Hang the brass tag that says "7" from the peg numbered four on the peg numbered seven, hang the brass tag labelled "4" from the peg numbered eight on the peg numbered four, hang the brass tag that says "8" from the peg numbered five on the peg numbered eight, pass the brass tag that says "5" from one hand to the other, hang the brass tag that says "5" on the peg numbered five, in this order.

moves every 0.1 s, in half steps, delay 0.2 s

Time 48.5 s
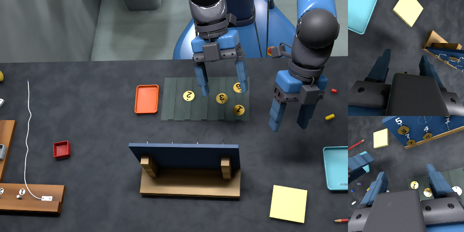C562 R493718369511575434403523510080e461704477 L526728351477584451409463479060e549693458

hold
hold
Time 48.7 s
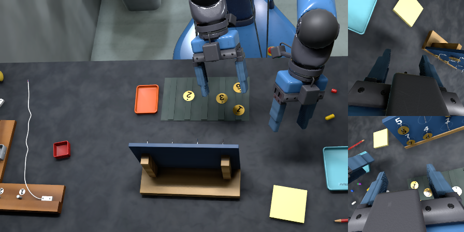C562 R493718369511575434403523510080e461704477 L526728351477584451409463479060e549693458

done
